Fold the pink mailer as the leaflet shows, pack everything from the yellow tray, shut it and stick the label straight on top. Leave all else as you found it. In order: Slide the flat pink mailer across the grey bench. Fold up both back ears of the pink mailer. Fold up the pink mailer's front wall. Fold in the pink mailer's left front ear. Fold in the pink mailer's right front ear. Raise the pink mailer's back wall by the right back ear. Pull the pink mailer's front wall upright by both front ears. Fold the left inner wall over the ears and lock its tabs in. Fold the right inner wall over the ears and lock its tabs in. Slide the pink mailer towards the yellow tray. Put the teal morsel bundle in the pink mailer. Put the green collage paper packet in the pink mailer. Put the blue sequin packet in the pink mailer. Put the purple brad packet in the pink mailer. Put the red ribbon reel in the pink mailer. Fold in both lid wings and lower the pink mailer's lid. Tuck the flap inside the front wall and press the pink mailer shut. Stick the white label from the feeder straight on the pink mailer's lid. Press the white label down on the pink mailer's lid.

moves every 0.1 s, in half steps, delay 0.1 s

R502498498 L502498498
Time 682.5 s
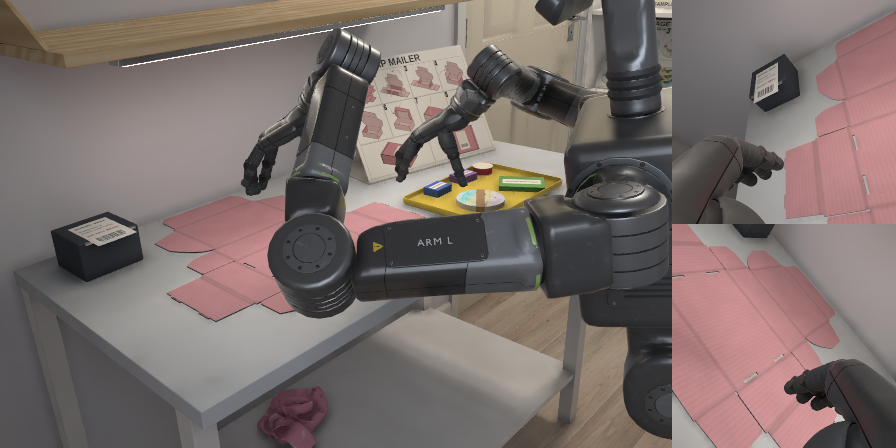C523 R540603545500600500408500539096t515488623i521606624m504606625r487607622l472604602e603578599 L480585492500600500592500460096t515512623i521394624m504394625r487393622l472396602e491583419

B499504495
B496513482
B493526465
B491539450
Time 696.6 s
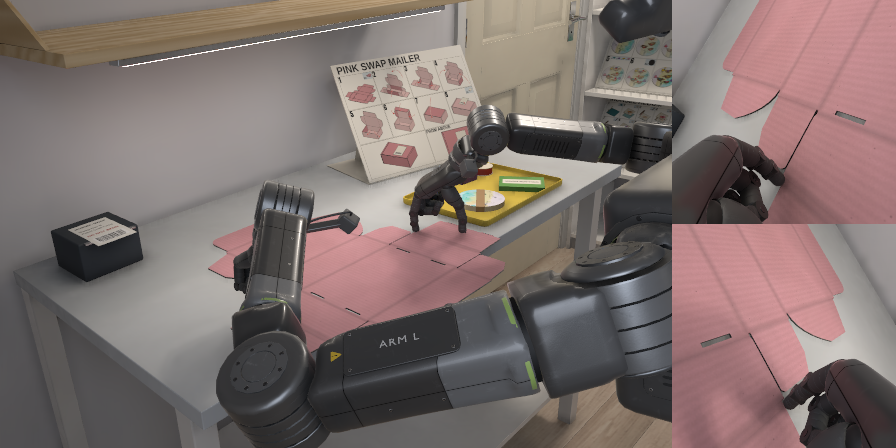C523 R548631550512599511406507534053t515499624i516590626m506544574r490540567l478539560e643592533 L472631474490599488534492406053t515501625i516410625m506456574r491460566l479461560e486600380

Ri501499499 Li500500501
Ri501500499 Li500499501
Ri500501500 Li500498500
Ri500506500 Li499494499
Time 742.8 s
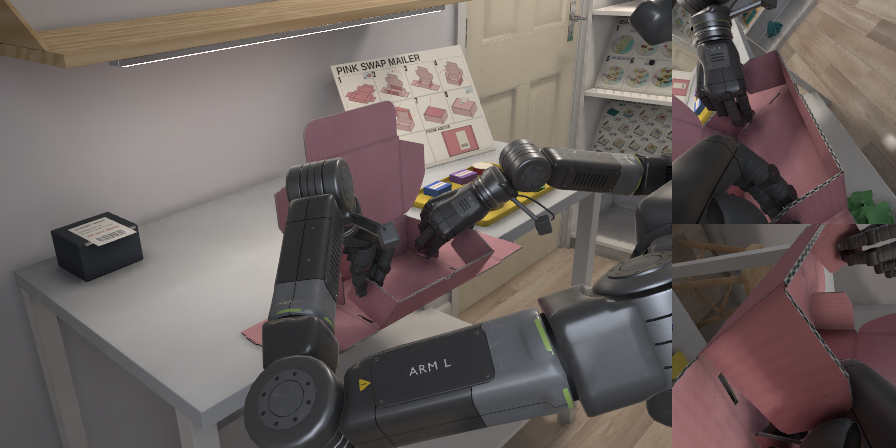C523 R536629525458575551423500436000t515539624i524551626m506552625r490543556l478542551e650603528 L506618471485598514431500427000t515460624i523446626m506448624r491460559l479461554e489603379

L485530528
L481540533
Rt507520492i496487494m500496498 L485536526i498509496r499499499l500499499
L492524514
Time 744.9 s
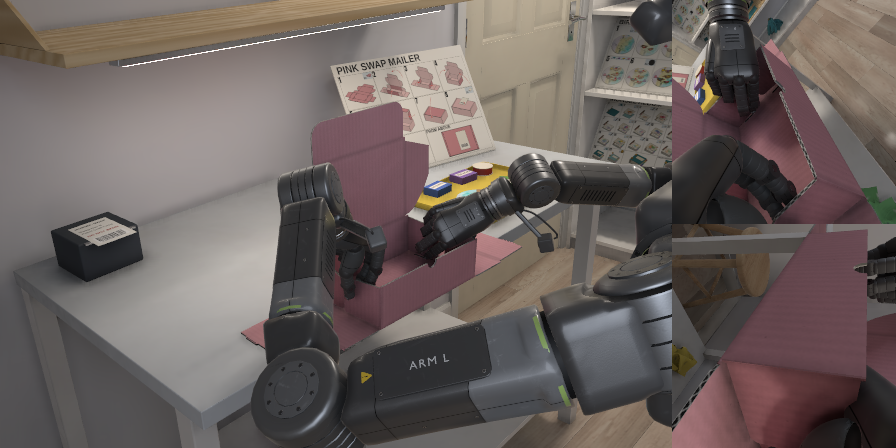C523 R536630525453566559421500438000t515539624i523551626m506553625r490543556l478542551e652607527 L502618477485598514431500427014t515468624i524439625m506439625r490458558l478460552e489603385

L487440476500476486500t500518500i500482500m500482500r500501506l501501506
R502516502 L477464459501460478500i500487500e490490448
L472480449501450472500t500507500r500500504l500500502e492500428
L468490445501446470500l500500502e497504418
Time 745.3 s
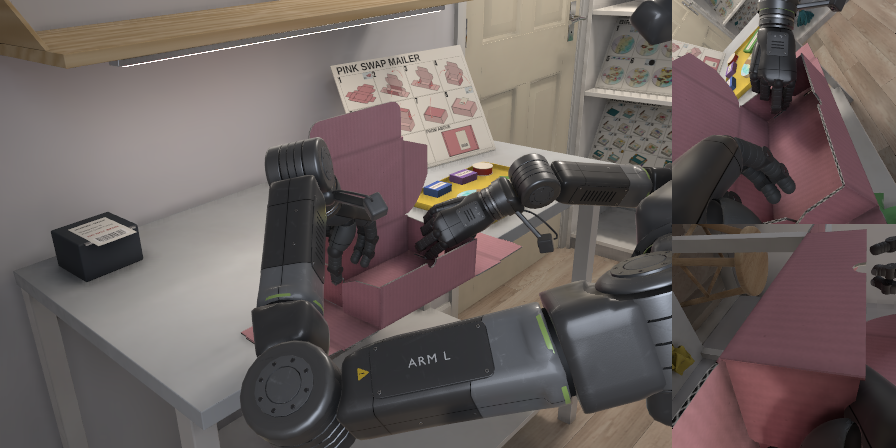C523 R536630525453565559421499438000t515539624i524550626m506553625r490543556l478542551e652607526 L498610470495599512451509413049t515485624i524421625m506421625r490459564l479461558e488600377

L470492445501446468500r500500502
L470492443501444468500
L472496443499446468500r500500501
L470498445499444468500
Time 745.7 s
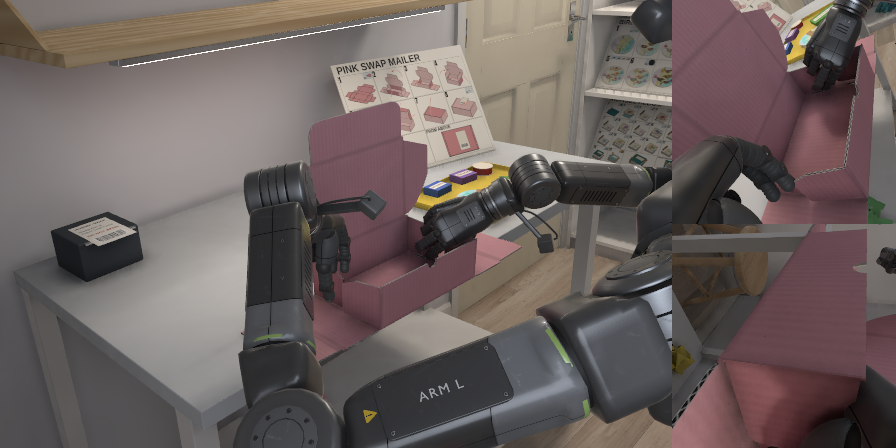C523 R536630525453565559421499438000t515539624i524550626m506553625r490543556l478542551e652607526 L493609459512598515490516402050t515486625i524421625m506421625r490459566l479461559e489601360

L470504447501444468500
L466514443503448466500
L462528435509454464500
L456550429515460460500
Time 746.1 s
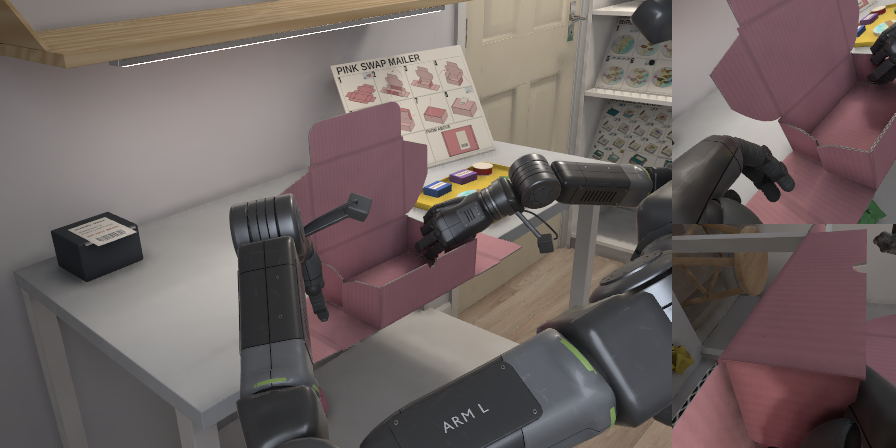C523 R536630525453565559421499438000t515539624i524550626m506553625r490543556l478542551e652607526 L487611447528593525529516406050t515486625i524421625m506421625r490460566l479461559e493599341

L454572425521466455500
L456586433521472461500e543460411
L464590449517478469500e532474443
L483590475511486482500
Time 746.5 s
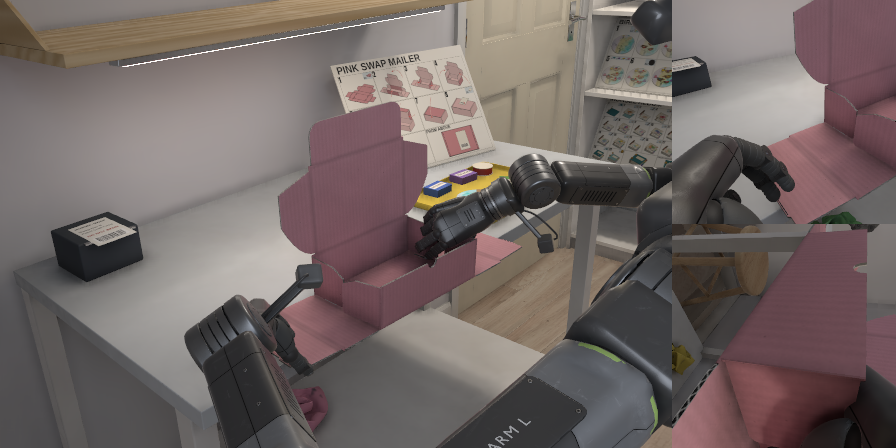C523 R536630525453565560421500438000t515539624i524550626m506553625r490543556l478542551e652607527 L479627435544578544552517417050t515486625i524421625m506421625r490460566l479461559e502592323

L500586496
L508560506
L506526506
Lm499495501
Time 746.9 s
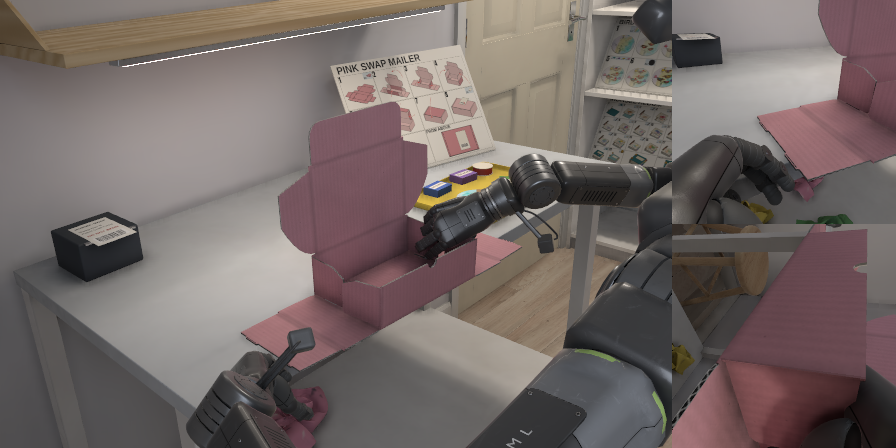C523 R536630525453565560421500438000t515539624i524550626m506553625r490543556l478542551e652607526 L479638434545575548555519419048t515486625i524421625m507425625r490460566l479461559e504598322

hold
Lm499494501
L504504508m498493501
L521502521m498492501
L533494533496500498500
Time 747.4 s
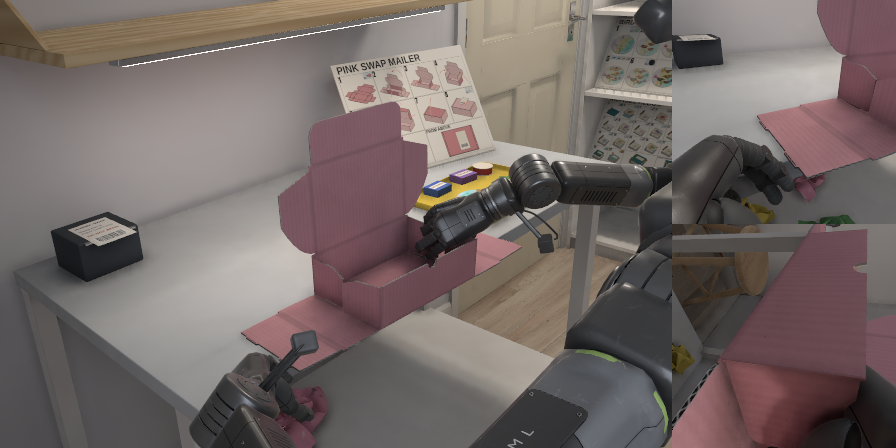C523 R536630525453565560421500438000t515539624i524550626m506553625r490543556l478542551e652607526 L480639434545575548555519419048t515486625i524421625m507425625r490460566l479461559e504597323

L535472537492498504500m499491501
Rt505520492m500497499 L529448533488500512500
L527430535485502520500m500493500
L523426537481504527500i503496501m501500500
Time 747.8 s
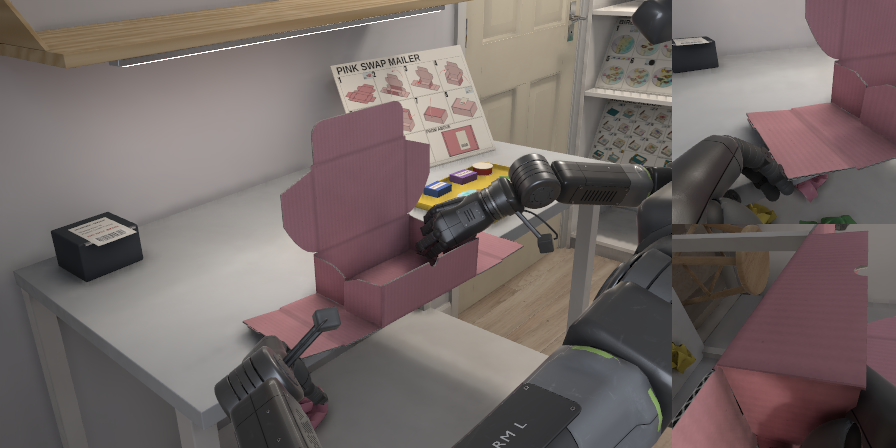C523 R536630525453565560421500438000t515537624i524549625m506551624r490543556l478542551e653607526 L485633440540580545556518419051t515486625i522424625m505416626r490460566l479461559e501594325

L513428546475506537500m501504500
L506430554473510547500i503495501m501505500
L504434558478516551500i502495500
L510440560486524550500
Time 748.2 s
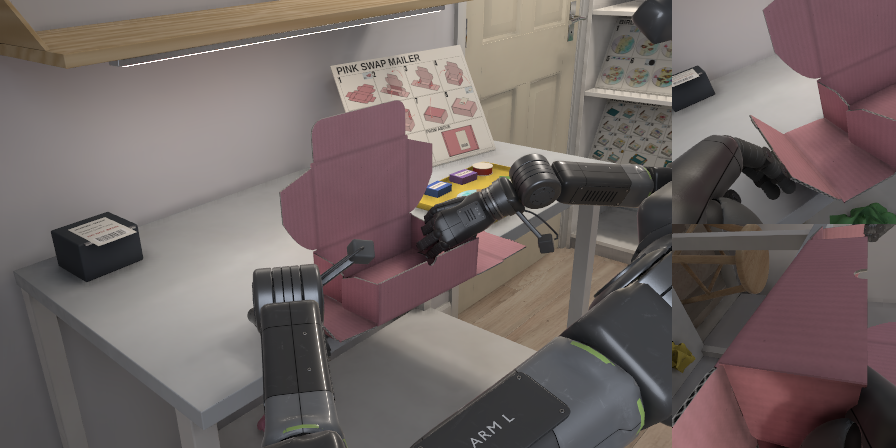C523 R537630525453565560421500439000t516537624i524550625m506551624r490543556l478542551e653607526 L486619448519593531547519414050t515486625i524422626m506420626r490460566l479461559e495599339

L522450559495534546500i501495499m500501499
Rt504522491i496490495m500500499 L530462555505544540500
L534470551513550534500i500498500
L531480547515552524500
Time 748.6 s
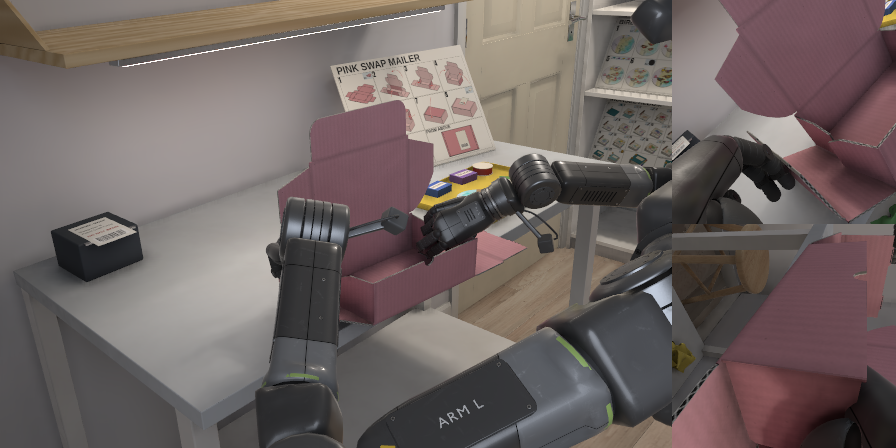C523 R537630525453565560421500439000t515538624i523551625m506551624r490543556l478542551e652607526 L489611459497596528517528406051t515486625i525419625m506421625r490460566l479461559e491601351

L529486543516554513500i499499500
L525494539518558505500
L521500537520558499500i500499500
L517508535522558497500i500500501
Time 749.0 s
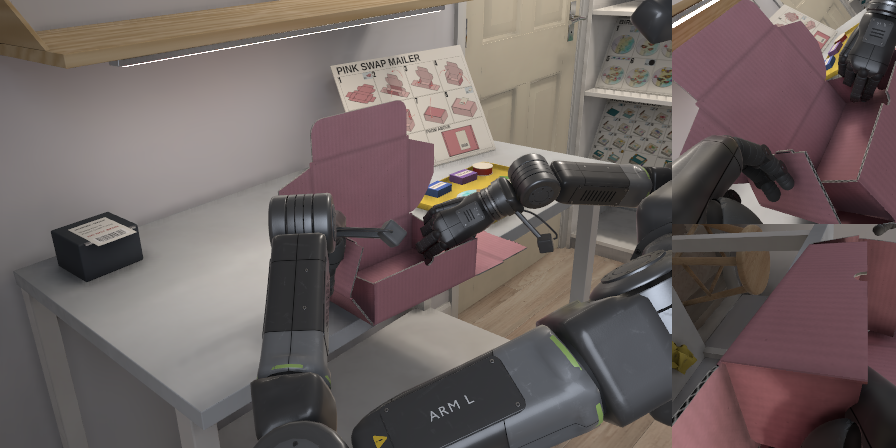C523 R536630525454566560421500439000t515539624i522552626m506552624r490543556l478542551e652607526 L494608468502592540479539410051t515486625i524419625m506421625r490460566l479461559e490605358

L517514535522558495500i500501500
L515520534522554493500
L517522533520548491500
L515524530518540491500i501501500
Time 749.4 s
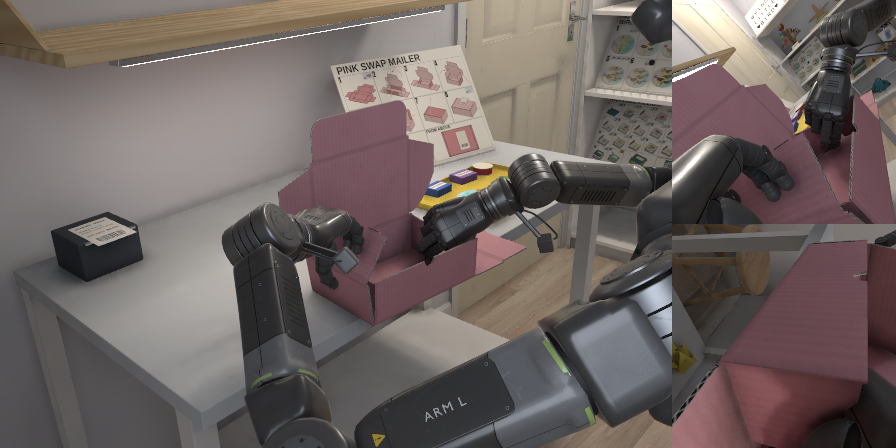C523 R536630525454566559421500438000t515539624i522552626m506552624r490543556l478542551e652607526 L498611475523584549450553432051t515486625i523420625m506421625r490460566l479461559e493613371

L515526528516534490500
L513524524512528492500
L510516514506516496500
Li500498501
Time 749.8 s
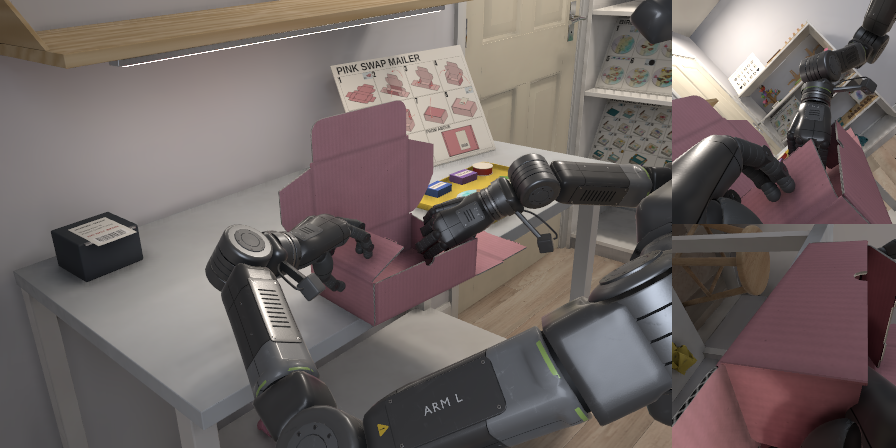C523 R536630525453566559421500438000t515539624i522552626m506552624r490543556l478542551e652607526 L501615481540577551440563451049t515486625i524422625m506421625r490460566l479461559e496617381

L502502500i500498501
hold
hold
Rt505524489i497485493m500497499 L502502510492502510500t500498500i500501500
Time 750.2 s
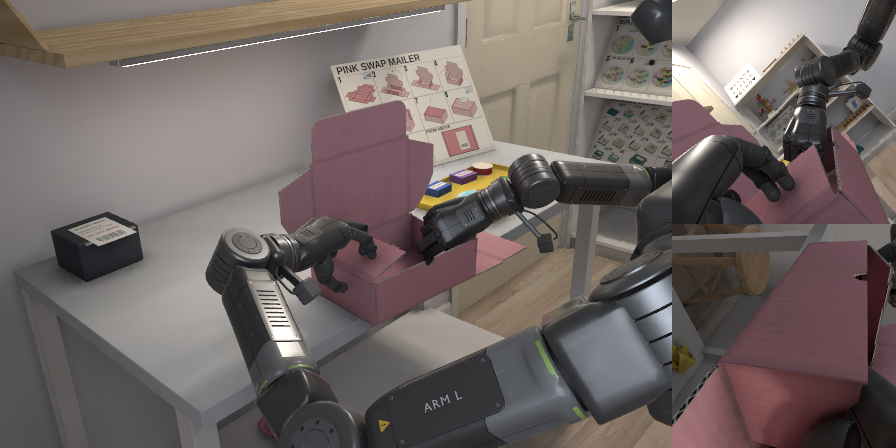C523 R536630525453566559421500438000t515539624i522552626m506552624r490543556l478542551e652607526 L502615481540577550440563451051t515486625i524420626m506421625r490460566l479461559e496617381

Rt507535481i496479490m499491496l500500501 L503506518487504518500t500493500i499504500m500503500r500500499
Rt507536480i496477489m499490496 L505506524485508522500t501489498i499507499m500505499r500500497l501500498
Ri497476488m499489495 L505508522483508523500t501483497i499510498m500508498
R504512502502502500500 L505508516479504529500t502476494i499515497m499513497r500500497l501500497
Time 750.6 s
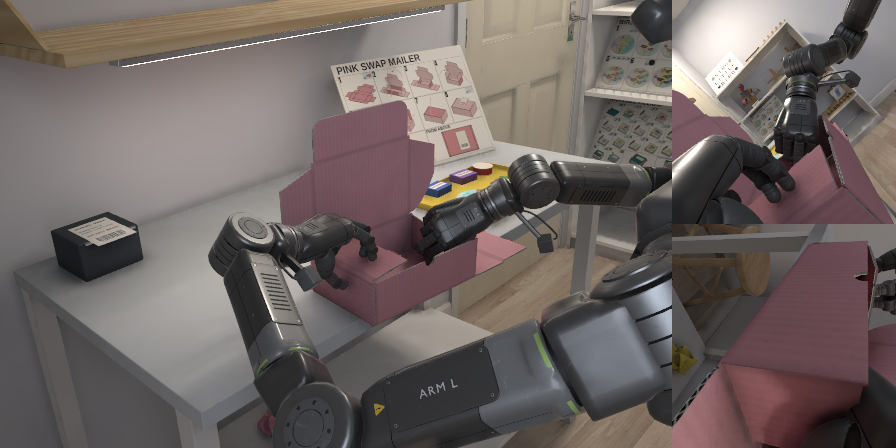C523 R536630525453566559421500438000t515540623i522552626m505552625r490543556l478542551e652607526 L502617484533585542431552449040t516479624i524423625m506424624r490460564l479461558e494611388

R508510506500506498500 L504510510475500535500t500484497i499510499m500507499r500500497
R510510508500508498500i494478489m500491495l501500500 L508510508475500537500t498491499i500505500m500503501l500500498
R508508508500508498500 L512510508475500537500t498502501i500498501m500497502r500500497l500499498
R506508506 L510512504475500535500t498504501m500497501r499499499l500499499e491460522
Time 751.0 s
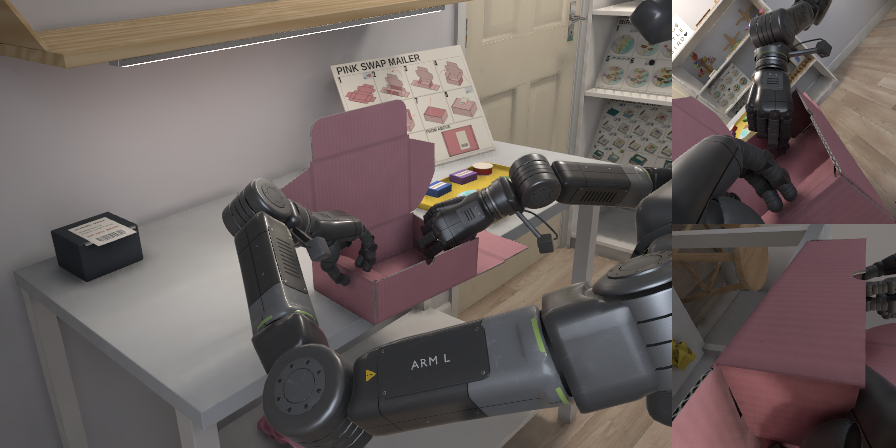C523 R537630526455565561419499441000t516540623i524552626m504551625r490543556l478542551e653607526 L501619485513596527422526443024t517470623i523431624m506431624r490460561l479461555e491604392

L506514502475500533500l500499500
L504514500477500533500r500499501l500500501
L504512500477500533500r500500501l500500501
L502512500477500533500t501500500r500500501
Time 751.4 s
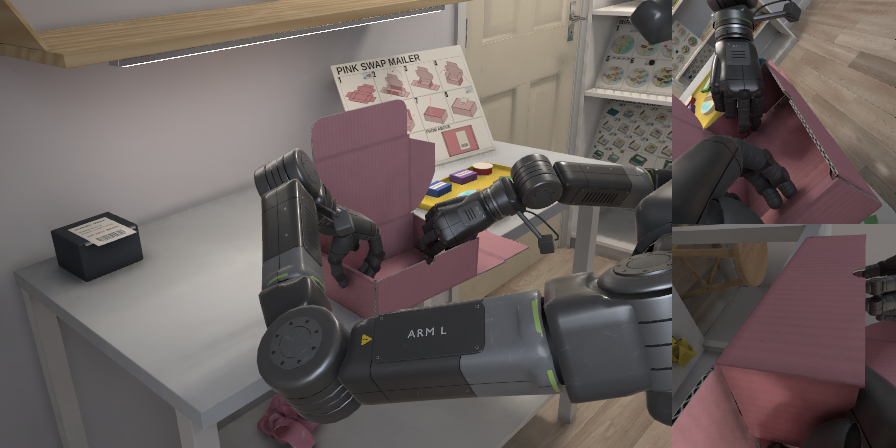C523 R537630526456565561418499442000t516540623i524552626m504552625r490543556l478542551e653607526 L502621485490599510419498441031t515474624i523428625m506428624r490459561l479460555e491597397

L502510500481500527500t501496500i500504500m500503500r500500501
hold
Li500504500m500503500l501500501
R502508504 Lt500497499i500504499m500503500
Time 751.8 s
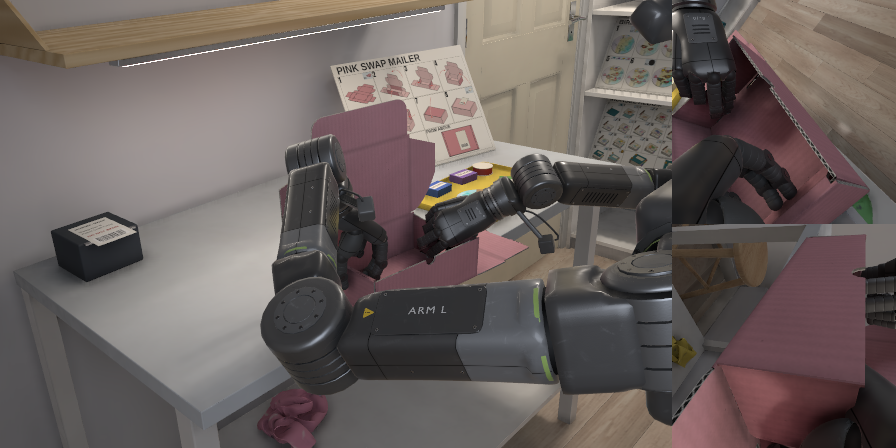C523 R538630526456565561418499442000t515540623i524552626m504552625r490543556l478542551e653607526 L502623485476597500421480442026t516471624i523430625m506431624r490459562l478460556e491594401

R500498498500500500500t505534480i493477488m501489494 L500498498i500504499m500503500
hold
Lt500497500i500504500
Lt500495499m500502499
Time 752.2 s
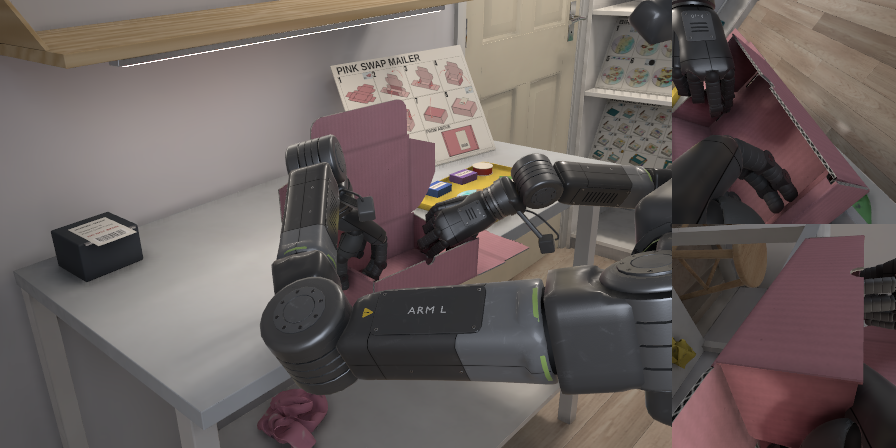C523 R538630526455565561419499442000t516540623i525552626m506552625r490543556l478542551e653607526 L501623485476597500421480442024t516471623i523432625m506432625r490459562l479460556e491594401

Lt500493499i500504500m500503499r500500499l500500499
R500500500 Lt500492498i500506499m500504499r500500498l500500498
R502504502502500498500 L500500498498500504500t500491498m500504499r500500497
R502506502 L498502498496500506500t501490497i499507498m500505499l500499498
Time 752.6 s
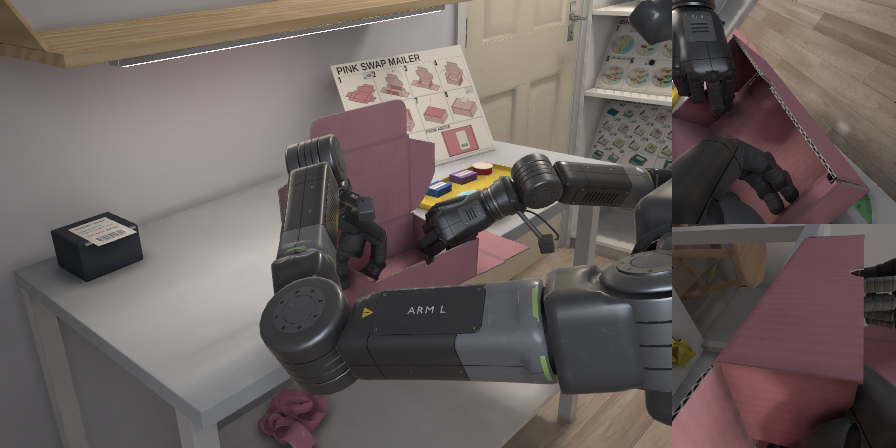C523 R537630526455565561419499442000t516540623i525552626m506552625r490543556l478542551e653607526 L501623485476597499421480442020t516469623i524433625m506434624r490459560l479460555e491594401

L496502496t501489497r500499499
R502506502502502498500 L492502494t501488496i499508498m500506498
L488502490t501487496l500500501
L486502488t501487496i499509498m500508498
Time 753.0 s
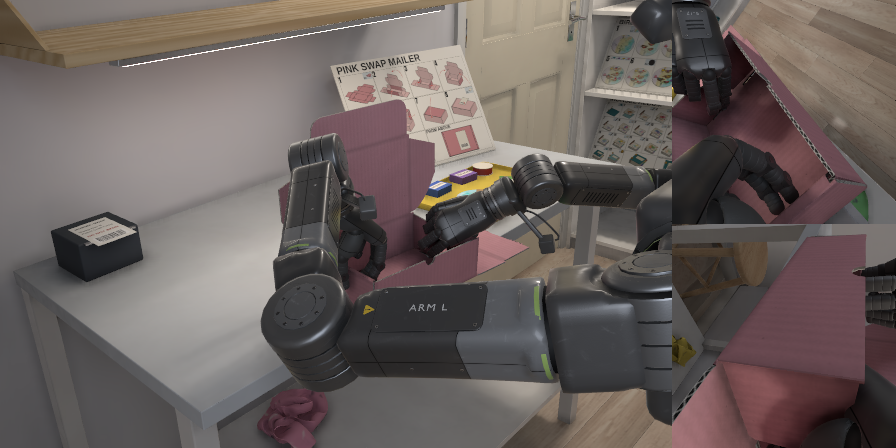C523 R538630526456565562418500442000t516540623i525552626m506552625r490543556l478542551e653608526 L501623484474597499421478443018t516467623i524433625m506434624r490458559l478459554e491593401

Lt501487496i499510498
R502506502500500498500 Lt501486495m499509497
R502506502 Lt501486495i499511497m499510497l501500500
L494502494500500498500t501484494i498512496m499511496
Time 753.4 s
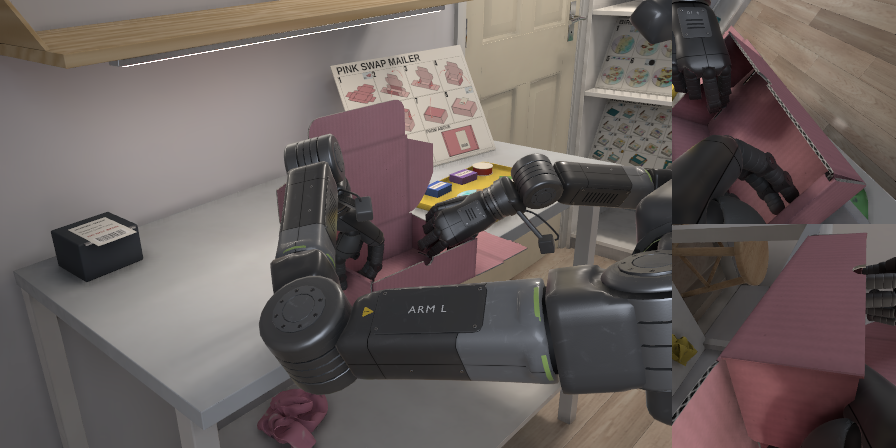C523 R538630526456565562418500442000t515540623i525551626m506552625r490543556l478542551e653607526 L500623484474597499421478442018t516466623i524433625m506434624r490458559l478459554e491593400

L492502494508500490500
L490500492513498482500t502482493i498513496m500511496l500500499
L490498492517498477500
L492496492517500475500t503482493i499514496m500513495r499500499
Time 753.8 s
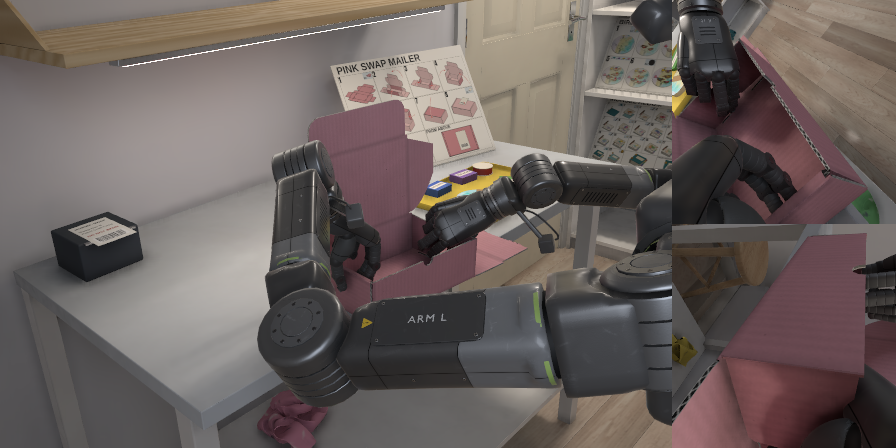C523 R538630526456565562418500442000t515540623i524551626m506552625r490543556l478542551e653607526 L499623484485599507420492441016t515464622i523434625m506434625r490458559l479459554e490597396

L492496492517500475500
L492496492517500475500t503481492i498516495m499514494l500500499
L492496492519500473500t503480492i498517495m499514494r500500499
L492494494519500473500
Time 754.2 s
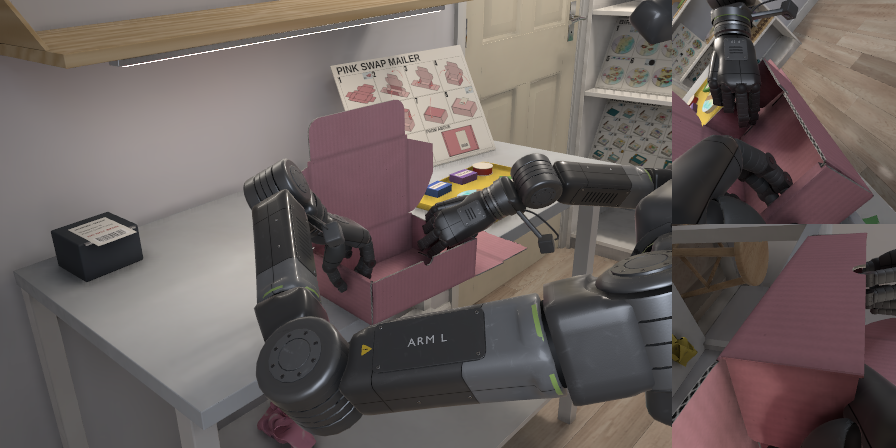C523 R538630526456565562418500442000t515540623i524551626m506552625r490543556l478542551e653607526 L499623483502598519420513442013t516463622i523434625m506435624r490458558l478459553e491602392

L494494494519500475500t503479491i498518494m500515493r500499499
L494494494515500478500
Rt504534481 L496496494510498486500t503477490i497518493m499516493l500499499
hold
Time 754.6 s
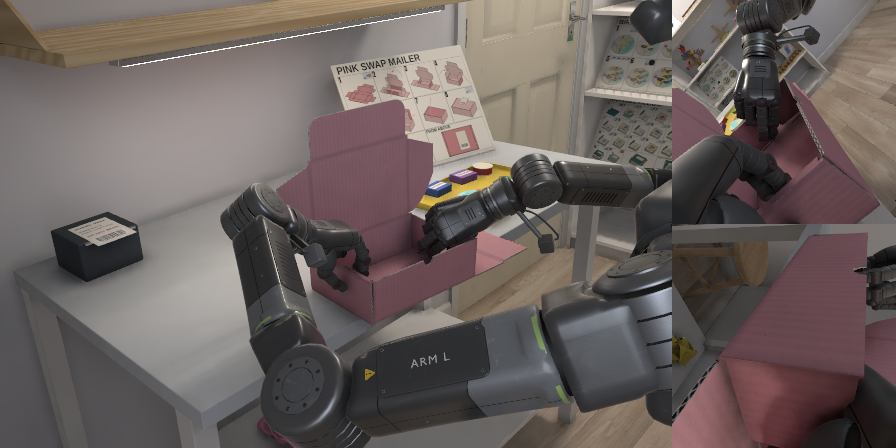C523 R538630526456565562418500442000t515540623i524551626m506552625r490543556l478542551e653607526 L499622483516595528423530444012t516462622i524435625m507436625r490457558l478459552e492607389

Lt504476490i497519493m498518492r500500499
Lt504476489i498520492m499519491
Lt505475488
hold
Lt504477489i497518493m500517491r500499499l500500499
L502496502492500510500t502489496i498508497m500508496
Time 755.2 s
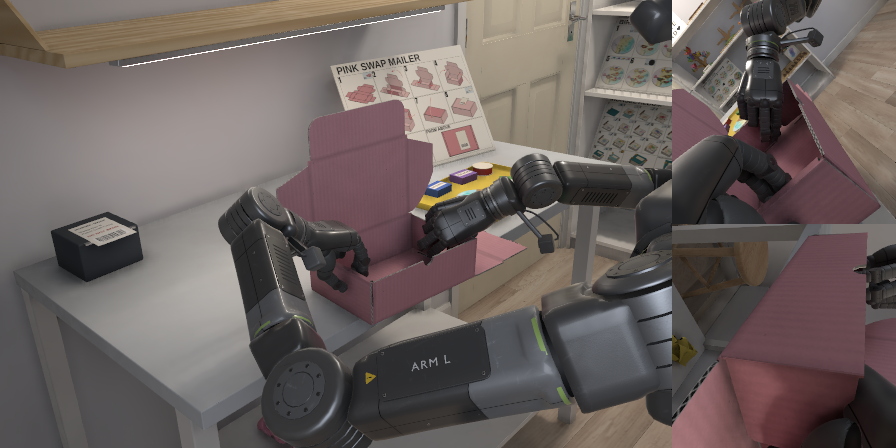C523 R538630526456565562418500442000t515540623i524551626m506552625r490543556l478542551e653607526 L499622483516594529423530443011t516462622i524435625m506436625r490457557l478458552e492607388

L508498504481500527500t499500500i500499500m499500500r500501500l500500501
L512498508473500539500t500501500m499499500r500501501l500500501
L514502510471500541500t500501500i500498500m499498500
L516506511471500541500t500501499i500498500m500497500e499452544
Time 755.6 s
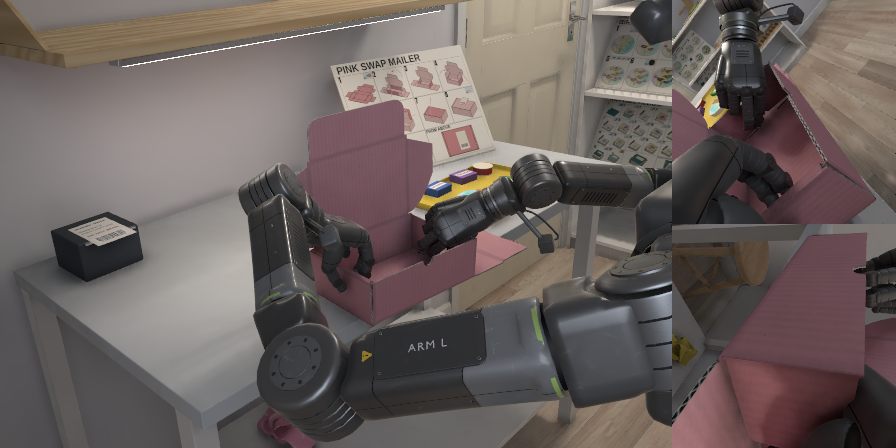C523 R538630526456565562418500442000t515540623i524551626m506552625r490543556l478542551e653607526 L499623484495599513420503441017t515466623i524433626m506434625r490458557l477458552e491600394

L516506509469500543500t500502501i500501500m501500500r500501505l501502504
L510504506479500531500t501487497i499510498m501508498r500502507l502502506
L502500498488502514500t503472489i498517495m500516494r500501504l501501503
L494500494t505462482i498518494m499518492r500499498l501499499
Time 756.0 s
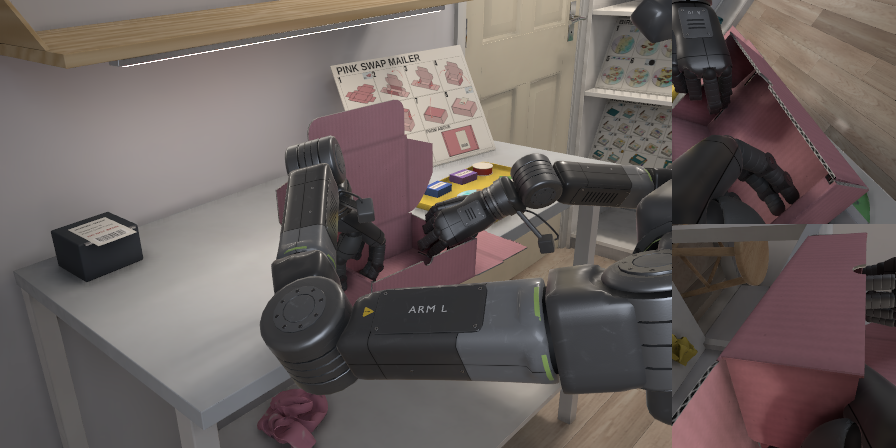C523 R538630526456565562418500442000t515540623i524551626m506552625r490543556l478542551e653607526 L500623484474597498421478442019t516469624i524435625m506435625r490460563l479460557e491593401

L490498492500500500500r500500497
L492498492i498517494r500500497l501499498
Lt504467484m499517492r500499497l500500498
Li497516494m499515493r500499497l500500498
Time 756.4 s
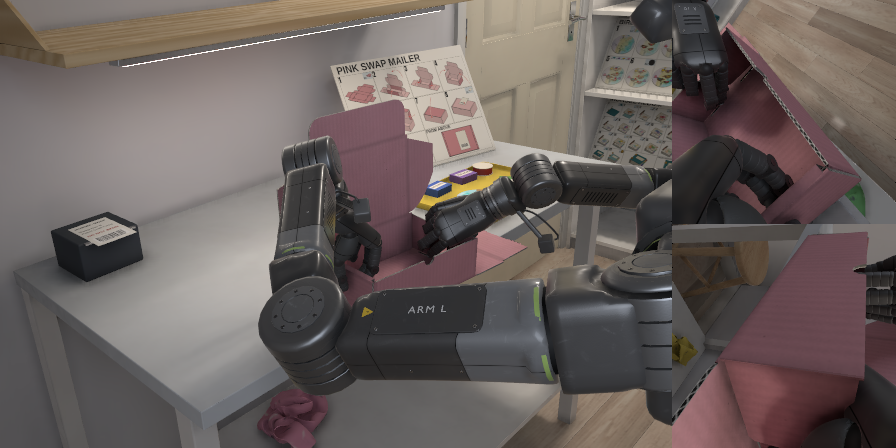C523 R538630526456565562418500442000t515540623i524551626m506552625r490543556l478542551e653607526 L499624483474597498421478442005t516459621i524439624m506440623r490459559l479459554e491593400

Lt503473486l500500498
L500496498506500494500
L498494498512500486500t504471484i498516494m500515493r500499498l500499498
L496494496517500477500
